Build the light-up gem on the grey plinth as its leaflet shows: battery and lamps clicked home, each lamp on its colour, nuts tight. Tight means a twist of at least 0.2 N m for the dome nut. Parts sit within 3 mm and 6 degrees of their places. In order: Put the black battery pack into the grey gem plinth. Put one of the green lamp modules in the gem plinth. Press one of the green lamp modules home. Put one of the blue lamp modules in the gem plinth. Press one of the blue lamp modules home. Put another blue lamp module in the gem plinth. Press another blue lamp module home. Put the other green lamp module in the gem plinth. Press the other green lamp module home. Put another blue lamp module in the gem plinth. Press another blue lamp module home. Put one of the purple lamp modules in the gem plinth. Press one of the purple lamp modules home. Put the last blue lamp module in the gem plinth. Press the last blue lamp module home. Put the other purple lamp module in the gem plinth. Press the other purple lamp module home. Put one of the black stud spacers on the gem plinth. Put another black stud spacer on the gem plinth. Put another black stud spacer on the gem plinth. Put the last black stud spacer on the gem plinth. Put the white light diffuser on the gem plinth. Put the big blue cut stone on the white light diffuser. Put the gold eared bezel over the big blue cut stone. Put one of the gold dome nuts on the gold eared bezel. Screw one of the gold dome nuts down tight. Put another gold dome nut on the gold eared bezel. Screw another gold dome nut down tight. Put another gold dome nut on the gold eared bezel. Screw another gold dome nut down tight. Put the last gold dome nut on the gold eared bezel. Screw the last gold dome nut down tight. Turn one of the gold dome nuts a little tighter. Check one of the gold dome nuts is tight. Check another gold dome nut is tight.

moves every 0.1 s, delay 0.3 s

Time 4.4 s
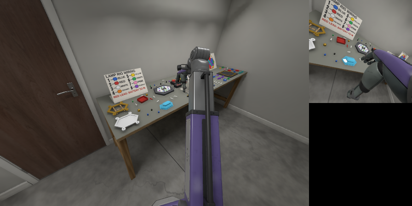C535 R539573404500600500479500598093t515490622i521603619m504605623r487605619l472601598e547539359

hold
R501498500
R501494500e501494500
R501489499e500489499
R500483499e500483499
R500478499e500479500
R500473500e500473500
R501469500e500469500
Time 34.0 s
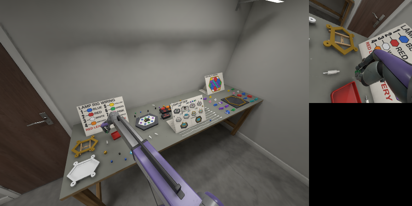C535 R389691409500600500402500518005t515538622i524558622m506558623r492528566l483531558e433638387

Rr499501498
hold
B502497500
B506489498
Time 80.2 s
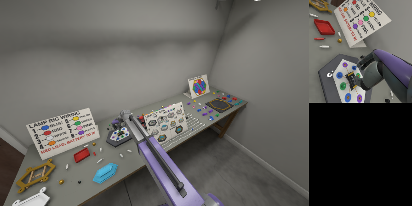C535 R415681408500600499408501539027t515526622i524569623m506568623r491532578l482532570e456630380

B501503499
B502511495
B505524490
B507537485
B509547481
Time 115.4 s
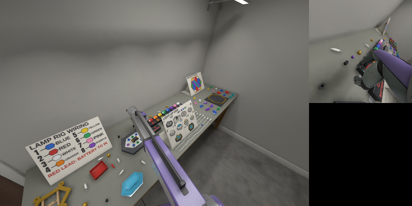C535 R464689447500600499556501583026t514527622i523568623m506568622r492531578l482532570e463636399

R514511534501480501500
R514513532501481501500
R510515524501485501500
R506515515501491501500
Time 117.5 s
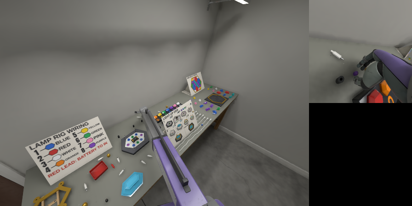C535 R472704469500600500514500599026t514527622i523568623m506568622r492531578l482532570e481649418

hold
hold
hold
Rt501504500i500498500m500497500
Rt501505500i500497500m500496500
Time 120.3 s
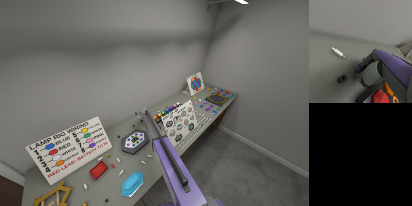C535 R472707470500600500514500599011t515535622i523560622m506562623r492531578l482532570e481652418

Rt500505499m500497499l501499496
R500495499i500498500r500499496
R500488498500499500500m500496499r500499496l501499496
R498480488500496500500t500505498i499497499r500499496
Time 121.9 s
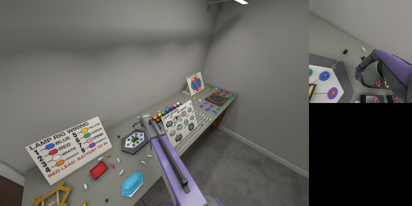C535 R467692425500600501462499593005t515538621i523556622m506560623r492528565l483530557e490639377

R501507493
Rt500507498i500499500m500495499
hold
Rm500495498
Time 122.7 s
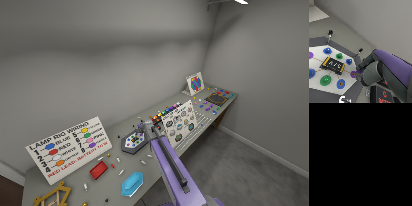C535 R467694410500600500446500584006t515537622i523557622m506560623r492529564l482531557e494641365

R501504499t500508497m500494498
R500508499
R500509499499500499500i500498500
R500507499
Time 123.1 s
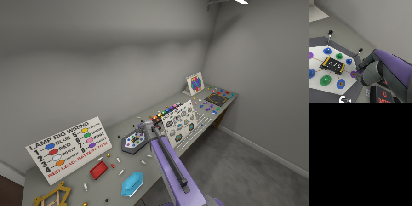C535 R467694410500600500446500584006t515537622i523557622m506560623r492529564l482531557e494641365

R501506499t500510497i500496499m499492497
R501504499i499496499
R501502500t500511496
Rm500491496
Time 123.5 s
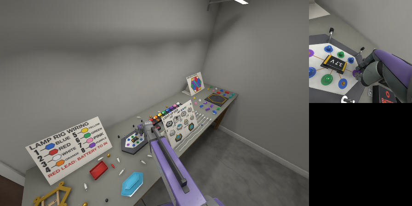C535 R466698410501600499446501584006t515538622i524557622m507560623r492529564l482531557e494643366

Rm500492497
hold
Ri500498499
hold
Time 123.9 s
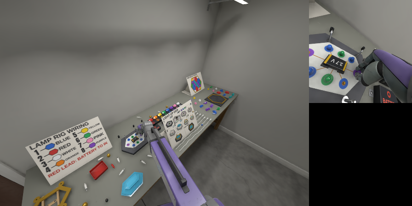C535 R466699410500600499446501584005t515538622i523556621m506560623r492529564l482531557e493644366

Rt500510496
R501502499t500511496i499497499m500491496
R501503499t500513495i499496499m500490496
R501505499t500514494i499495498m499490495
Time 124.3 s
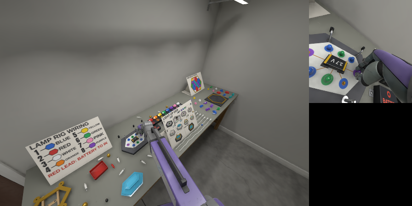C535 R466699410501600499446501584005t515538622i524556621m506560623r492529564l482531557e493644366

R501507500t500515494m499489495
R501507500i499496499m499490496
R501506500t500517493i498495499m500489495
R501504500500500500500t501521491i498492498m499486494
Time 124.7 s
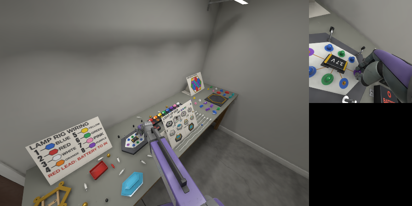C535 R466699410500600500446501584004t515538622i524556621m506560623r492529564l482531557e493644366

R501501500t501520491
R501499500t501518492i499494498m499488495
R501499500t500516494i499496499m500490496
R501499500t500514495i499498499m501491496
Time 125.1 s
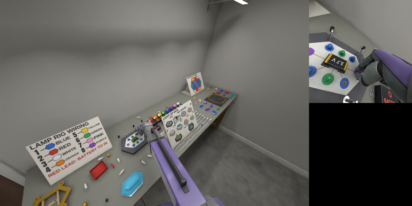C535 R466700410500600500446500584004t515538622i523555621m506559623r492529564l482531557e493645366

Rt500512495m501492496
Rt500510496i500499500m500492497
Rt499509497i500499500m500493497
hold
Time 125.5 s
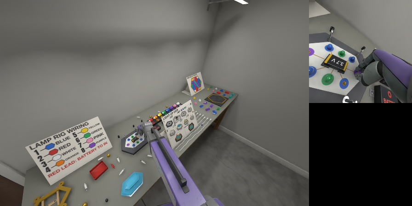C535 R466699410500600500446501584004t515538622i523555621m506559623r492529564l482531557e493645366

Rt499506498i500499500m500494498r500500499
R501499500500501500500t500502499m500498499
Rt500500499i500501500m499500500r499500500
Rm500501500r499500500
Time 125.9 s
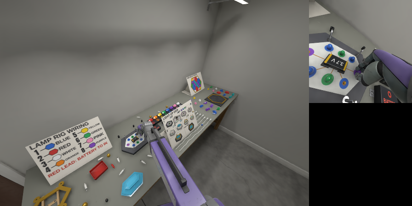C535 R466699410500600500446501584005t515538622i524556621m507560623r492529564l482531557e493645366

R501498499t500499500m500501500r500501500
R501492499500499500500i500502500r500500499
R502486499t500497500i500504500m500503499
R509484496t500494500i500508501m500506499r500500503l500500503
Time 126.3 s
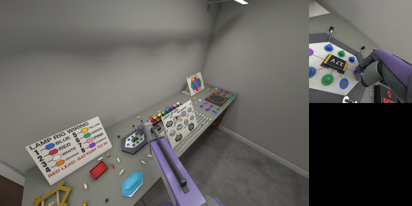C535 R466699410501600500447501585008t515536622i524557622m506561624r492529565l482530557e493644366

R516488492t500491500i500510501m500508500l500500505
R515497492i500508501m500505500r500502509l500501510
R509506495m500502500l500501506
R504511497r499501506
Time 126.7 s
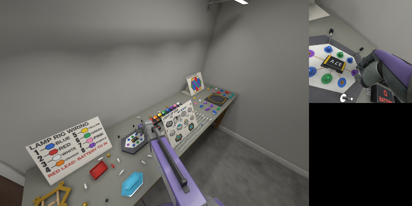C535 R468695409501600500446501584017t515532622i524562622m506566623r492529566l482530558e494641365

R503512498r499501504l500501502
R503512497500500500500r499501504l500501505
R503514497r500501503l500501505
R502511499i499497500
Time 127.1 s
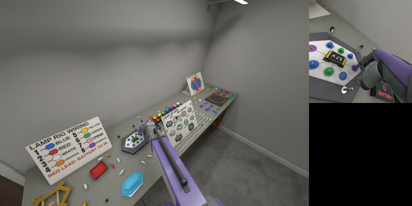C535 R471696407500600500446500584027t515527622i524569623m506569623r492530574l482531565e498642363

R501511500i499496499
R500511499i499495499
R501511497i499495499
R503510496
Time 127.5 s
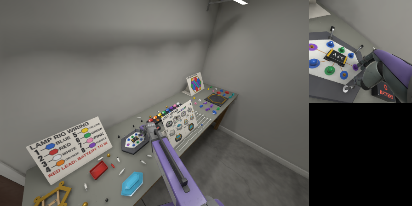C535 R471698407498600502446498584029t515526622i524571623m506569623r491532578l482532570e498644362

R504510497i500493499
R504510500
R504510502i500490499
R502510501i499489499
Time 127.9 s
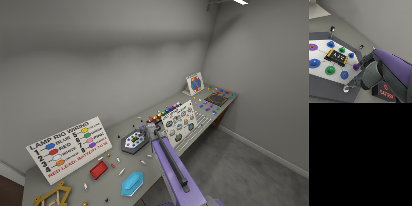C535 R471698407498600502446497584029t515526622i523573623m506569623r491532578l482532570e498644362

R501509499i498489499
R500506499i497489499
R500503500i498489498
R500499501i498488498
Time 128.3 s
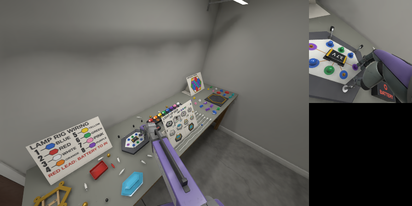C535 R471698408498600502446497584029t515526622i525572623m506569623r491532578l482532570e499644362

R500496501
R501491500
R501487499
R501489499i501505501
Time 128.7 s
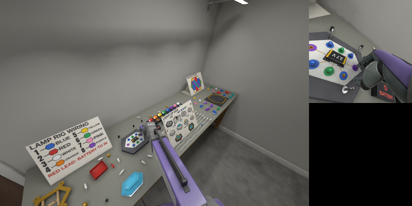C535 R471697407499600501446499584027t515526622i524568623m506569623r491532578l482532570e498643362

Ri501508501
Ri501508501
R501499500
hold
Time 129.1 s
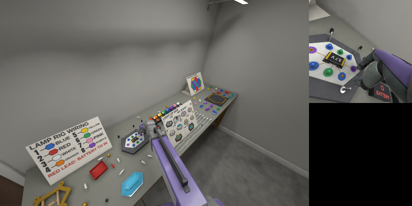C535 R471693407500600500446500584024t515526622i523562622m506569623r491532578l482532570e498640362

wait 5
R501503499
R500507499
R501510499
R501510499
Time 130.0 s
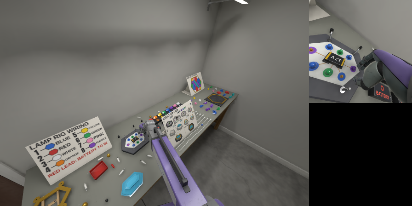C535 R471693407500600500446500584027t515526622i524568623m506569623r491532578l482532570e498639363

R502509499
R502509498
R503511497
R503513498
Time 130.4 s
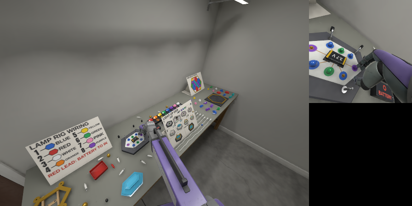C535 R471697407500600500446500584027t515526622i524568623m506569623r491532578l482532570e498642362

R502514499
R500514501
R500513499i500497500
R500513497
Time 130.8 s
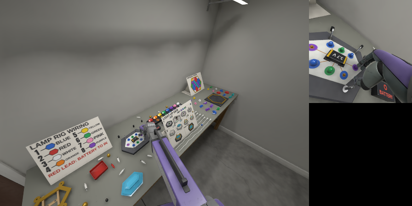C535 R471697407499600502446498584028t515526622i524570623m506569623r491532578l482532570e498644362

R502513496
R503513497i500497500
R504513500
R503513502i500494500
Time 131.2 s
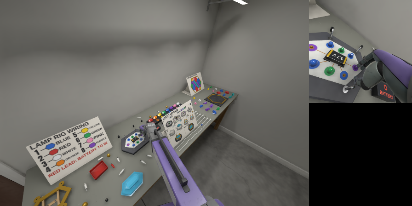C535 R471697407498600502447497584028t515526622i524570623m506569623r491532578l482532570e498644362

R501513501i499493499
R500513500i499493499
R499509500i499493499
R499504501
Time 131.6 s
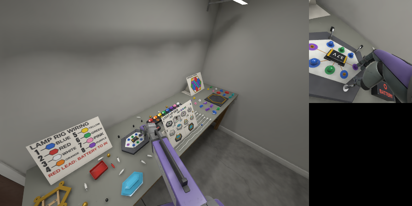C535 R471697407498600503447497584029t515526622i525572624m506569623r491532578l482532570e499644362

R499501502i499493499
R499497501
R500492501i499495499
R501487500
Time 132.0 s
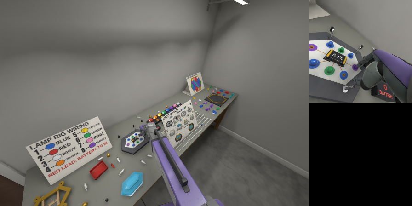C535 R471697407498600502446497584028t515526622i524569623m506569623r491532578l482532570e498643362

R501489500i500503500
Ri501505501
hold
R501499499
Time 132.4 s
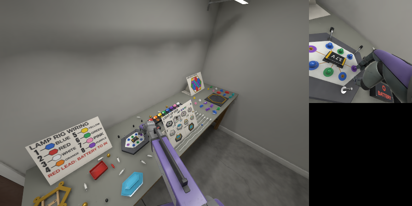C535 R471695407500600500446500584025t515526622i523564622m506569623r491532578l482532570e498641362

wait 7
R501500500
hold
hold
hold
R501491500
R501480501
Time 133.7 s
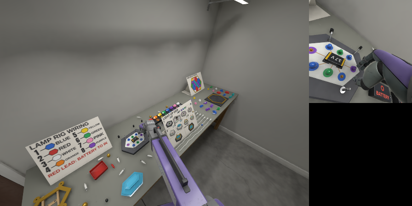C535 R471694407500600500446500584027t515526622i524569623m506569623r491532578l482532570e498640363

R501463504
R501449506500501501500
R501440508
R501438508500501500500
R501437508500501500500
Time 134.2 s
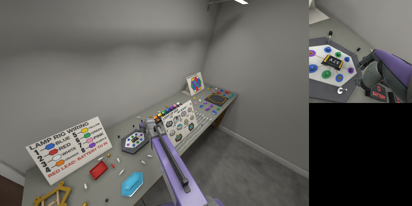C535 R471687408500600500446500584027t515526622i524569623m506569623r491532578l482532570e498634363

R501436508
R502436509500501500500
R502436509500501500500
R501438509
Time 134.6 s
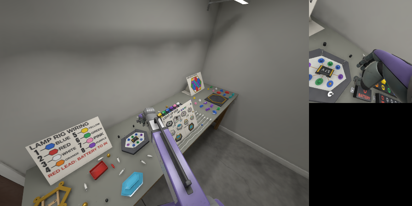C535 R471663411500600500448500585027t515526622i524569623m506569623r491532578l482532570e497615366

R501441508500501501500
R501453506
R501467504
R500483502
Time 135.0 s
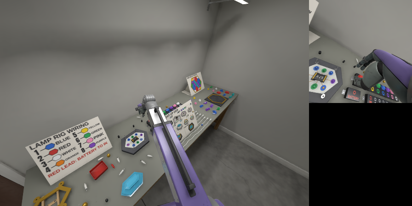C535 R471639415500600500449500586027t515526622i524569623m506569623r491532578l482532570e497595370

hold
R501499499
hold
hold
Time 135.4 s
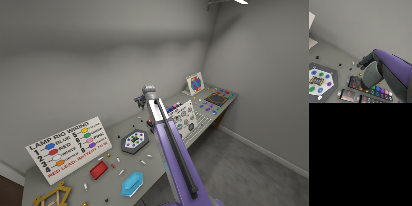C535 R471625417499600500449500586027t515526622i524569623m506569623r491532578l482532570e497583372

hold
B500500499
B500496493
B499488480
B498478466
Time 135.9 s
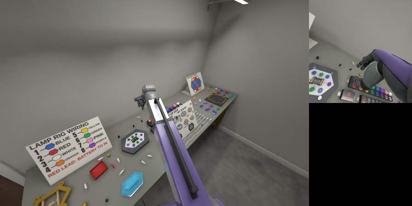C535 R471625417499600500449500586027t515526622i524569623m506569623r491532578l482532570e497583372

B497470453
B497464442
B496459433
B495455426
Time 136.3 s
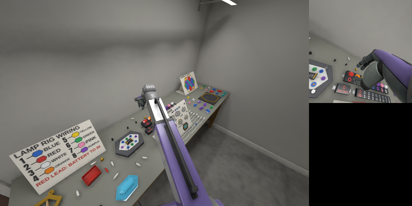C535 R472625417500600500449500586027t515526622i524569623m506569623r491532578l482532570e494583371

B494453423
B494453424
B494454426
B495458432
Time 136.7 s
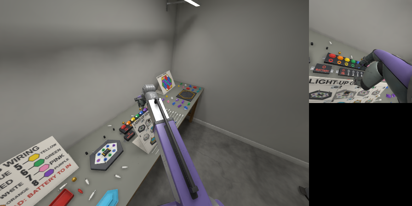C535 R471625417499600500449500586027t515526622i524569623m506569623r491532578l482532570e497583372

B496463440
B498470451
B499478464
B499487478
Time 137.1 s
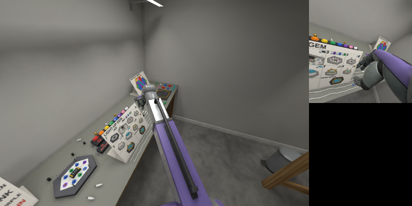C535 R471625416499600500449500586027t515526622i524569623m506569623r491532578l482532570e497583372

hold
hold
hold
hold
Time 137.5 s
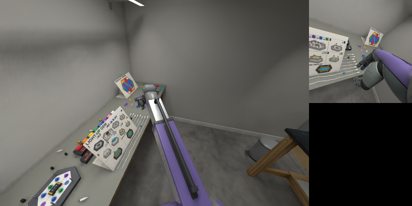C535 R471625416499600500449500586027t515526622i524569623m506569623r491532578l482532570e496583372

hold
R500507502
R499516506
R496532512
